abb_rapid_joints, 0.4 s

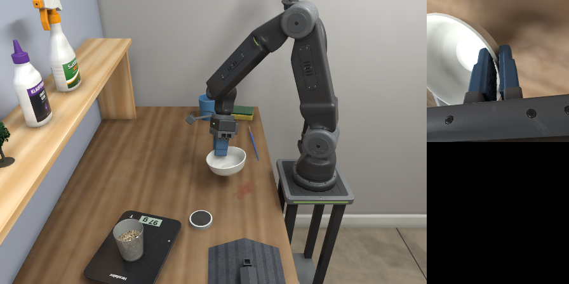R joints 24 13 128 33 50 -63, 276 -87 82, 8 42 -91, 28 -88 -38, 8. Camera 296 791 698, 0 -83 -55, -100 0 0
MoveAbsJ [24.3,13.3,127.6,32.7,50.0,-63.2], vmax, fine, tool0;
g_MoveTo 8.0;

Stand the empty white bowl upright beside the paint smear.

MoveAbsJ [27.4,17.2,130.6,40.3,40.8,-82.4], vmax, fine, tool0;
g_MoveTo 0.0;
